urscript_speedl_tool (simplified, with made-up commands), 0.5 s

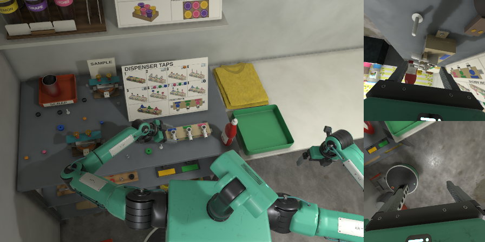R 674 1113 504, 0 100 0, 100 0 0, 110. L 84 1374 760, 78 60 19, -24 0 97, 80. Base. Camera 1453, 8 85 52, 100 -10 0

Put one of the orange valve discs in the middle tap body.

right: speedl(in_tool([0.000, 0.000, 0.000, 0.00, 0.00, 0.00]), a=5)
right: rq_move(0)
left: speedl(in_tool([0.123, -0.030, -0.178, 0.03, 0.50, 0.14]), a=5)
left: rq_move(183)
set_base([0.000, 0.000, 0.000])
